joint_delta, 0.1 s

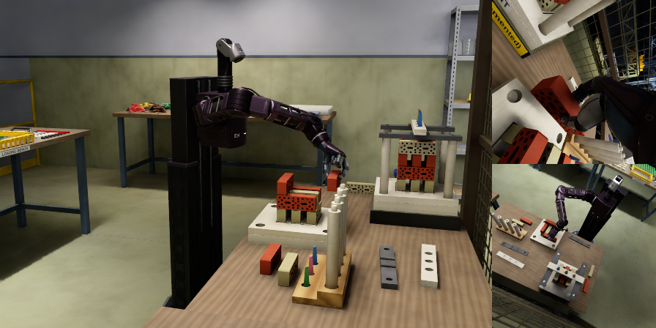R joints 108 37 -119 95 56 -61 50, 610 -186 193, 11 -41 -91, 97 24 1, 24, tips 13 20 104, 19 57 105, 6 57 105, -8 34 48, -18 34 43. Torso joints 641. Base. Camera 1196 -1747 586, -50 84 -21, 86 51 0

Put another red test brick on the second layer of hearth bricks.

R555605492609502476471485t503526491i499488496m499488495r500500500l500500500 B500500500
